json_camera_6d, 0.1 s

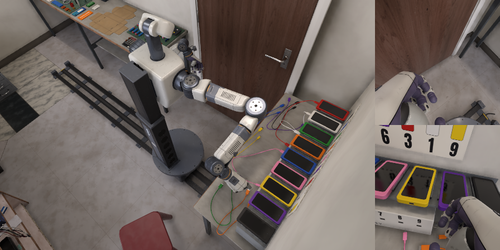R 281 279 1177, 44 22 87, 62 62 -48, 15, tips 17 26 106, 17 68 108, 6 43 74, -10 40 66, -21 39 59. L 68 -369 1709, 2 96 26, -81 17 -57, 14, tips 17 -26 106, 17 -67 108, 7 -43 74, -10 -40 66, -21 -39 60. Base. Camera 2104, -10 -54 -84
{"right": {"position": [0.281, 0.279, 1.177], "rotation": [0.645, -0.751, -0.139, 0.622, 0.622, -0.475], "gripper": 0.015, "thumb": [0.017, 0.026, 0.106], "index": [0.017, 0.068, 0.108], "middle": [0.006, 0.043, 0.074], "ring": [-0.010, 0.040, 0.066], "little": [-0.021, 0.039, 0.059]}, "left": {"position": [0.068, -0.369, 1.709], "rotation": [0.590, 0.203, -0.781, -0.807, 0.169, -0.566], "gripper": 0.014, "thumb": [0.017, -0.026, 0.106], "index": [0.017, -0.067, 0.108], "middle": [0.007, -0.043, 0.074], "ring": [-0.010, -0.040, 0.066], "little": [-0.021, -0.039, 0.060]}, "base": [0.000, 0.000, 0.000]}

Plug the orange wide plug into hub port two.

{"right": {"position": [0.288, 0.301, 1.207], "rotation": [0.645, -0.751, -0.139, 0.622, 0.622, -0.475], "gripper": 0.015, "thumb": [0.017, 0.026, 0.106], "index": [0.017, 0.068, 0.108], "middle": [0.006, 0.043, 0.075], "ring": [-0.010, 0.041, 0.065], "little": [-0.022, 0.039, 0.059]}, "left": {"position": [0.068, -0.369, 1.710], "rotation": [0.590, 0.203, -0.781, -0.807, 0.169, -0.566], "gripper": 0.015, "thumb": [0.017, -0.026, 0.107], "index": [0.017, -0.067, 0.108], "middle": [0.007, -0.043, 0.075], "ring": [-0.010, -0.040, 0.066], "little": [-0.021, -0.039, 0.059]}, "base": [0.000, 0.000, 0.000]}
